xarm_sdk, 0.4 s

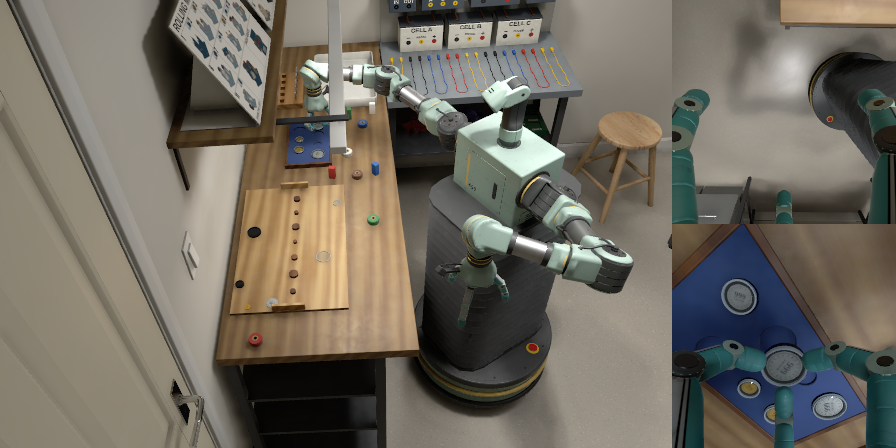R 253 -770 64, -1 1 -100, 10 99 1, 36, tips 0 -26 133, 23 13 133, -22 13 133. L 404 303 213, 0 0 -100, 0 -100 0, 142, tips 0 82 147, 71 -41 147, -71 -41 147. Base. Camera 1135 969 1451, -33 -63 -71, -85 52 -6
right.set_servo_cartesian([252.9, -770.1, 63.9, 179.4, -0.5, 174.3])
right.set_gripper_position(216)
right.move_thumb(0.0, -26.1, 132.9)
right.move_index(22.9, 13.3, 132.7)
right.move_middle(-22.2, 12.8, 132.6)
left.set_servo_cartesian([404.3, 302.9, 212.8, -179.9, 0.1, 0.0])
left.set_gripper_position(850)
left.move_thumb(0.0, 82.0, 146.6)
left.move_index(71.1, -41.0, 146.5)
left.move_middle(-71.1, -41.0, 146.5)
base.move(0.0, 0.0, 0.0)

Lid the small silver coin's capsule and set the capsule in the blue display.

right.set_servo_cartesian([252.1, -776.9, 53.8, 179.8, -0.3, 174.2])
right.set_gripper_position(128)
right.move_thumb(0.0, -19.4, 129.8)
right.move_index(12.8, 7.5, 126.7)
right.move_middle(-13.2, 7.8, 127.7)
left.set_servo_cartesian([403.8, 303.3, 212.9, -179.9, 0.1, 0.1])
